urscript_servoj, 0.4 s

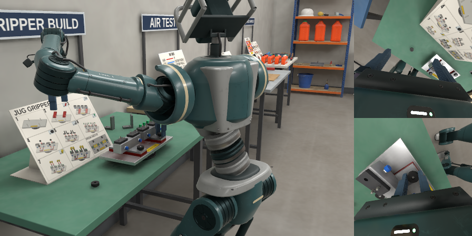R joints 61 33 -68 108 -112 100 160, 416 -112 83, 0 2 -100, -100 3 0, 27. L joints 144 72 -123 106 -70 104 -103, 381 383 316, 0 0 -100, 71 -71 0, 110. Torso joints 389. Base. Camera -687 928 578, 67 -69 -27, -72 -69 0
servoj([1.0609, 0.5813, -1.1946, 1.8920, -1.9475, 1.7494, 2.7963]) # right
rq_move(192) # right
servoj([2.5054, 1.2621, -2.1481, 1.8518, -1.2296, 1.8080, -1.8040]) # left
rq_move(0) # left
set_torso([0.389])
set_base([0.000, 0.000, 0.0000])

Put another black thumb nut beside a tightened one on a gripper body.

servoj([1.0896, 0.5867, -1.2268, 1.8829, -1.9233, 1.7300, 2.4873]) # right
rq_move(167) # right
set_base([0.000, 0.000, 0.0002])
